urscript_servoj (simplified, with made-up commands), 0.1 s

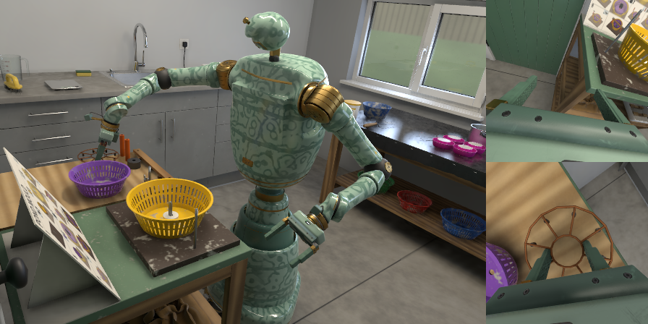R joints 76 63 -86 87 -138 74 37, 553 -449 58, 31 -16 -94, -44 -90 0, 61. L joints -36 28 23 123 -126 32 -31, 365 388 34, 86 -18 -48, -13 -98 13, 110. Torso joints 316. Base. Camera 1075 932 677, -64 -66 -40, -74 66 9
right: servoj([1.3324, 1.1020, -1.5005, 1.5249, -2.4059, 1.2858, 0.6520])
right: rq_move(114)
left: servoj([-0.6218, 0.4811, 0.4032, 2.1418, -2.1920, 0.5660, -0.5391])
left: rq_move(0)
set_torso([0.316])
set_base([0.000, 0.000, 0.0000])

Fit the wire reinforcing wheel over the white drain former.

right: servoj([1.4616, 1.1490, -1.5136, 1.5969, -2.3574, 1.3996, 0.5265])
right: rq_move(142)
left: servoj([-0.6216, 0.4815, 0.4029, 2.1410, -2.1916, 0.5659, -0.5393])
set_base([0.000, 0.000, -0.0004])
